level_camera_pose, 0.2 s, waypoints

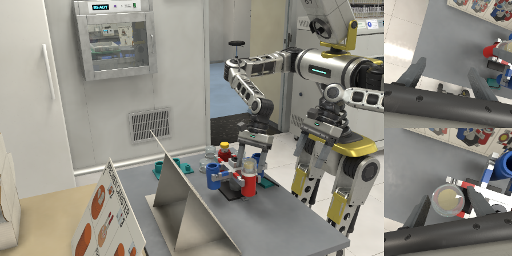R 180 573 1090, -23 93 -29, -79 -1 62, 70. L 339 489 972, -38 91 -18, -44 -1 90, 80. Base. Camera 722, -1 36 93, 100 3 0
R545643523477593471421499562070 L585622493462591482456499590080 B500500500

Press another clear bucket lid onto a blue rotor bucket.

hold
